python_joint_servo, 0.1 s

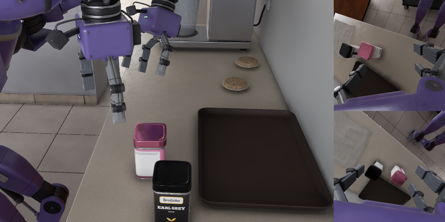R joints 32 129 15 106 129 -92 8, 464 -328 258, -1 0 -100, -38 92 0, 128. L joints 127 63 -75 102 -50 74 -81, 504 -49 191, -25 -46 -85, -57 78 -26, 128. Torso joints 377. Camera 593 -901 594, -3 85 -52, 100 4 0
right.servo_j([0.559, 2.256, 0.253, 1.851, 2.256, -1.606, 0.142])
right.gripper.move(0.128)
left.servo_j([2.216, 1.095, -1.309, 1.785, -0.880, 1.298, -1.411])
left.gripper.move(0.128)
torso.move(0.377)

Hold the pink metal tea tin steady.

right.servo_j([0.478, 2.279, 0.319, 1.857, 2.261, -1.561, 0.000])
left.servo_j([2.152, 1.107, -1.299, 1.798, -0.852, 1.192, -1.354])
